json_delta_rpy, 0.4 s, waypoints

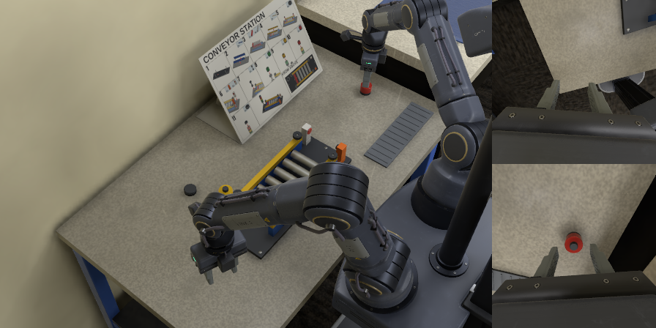R 510 -501 65, 1 0 -100, 41 -91 0, 54. L 336 377 216, 0 0 -100, -36 -93 0, 48. Base. Camera -191 850 1447, 43 -47 -77, -76 -65 -3

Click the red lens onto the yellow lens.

{"right": {"position": {"x": -0.3, "y": 0.2, "z": -44.5}, "rotation": {"roll": 0.0, "pitch": 0.1, "yaw": 0.0}}, "left": {"position": {"x": 0.4, "y": -0.4, "z": -0.1}}, "base": {"forward": -0.1, "left": 0.0, "turn_left": 0.0}}
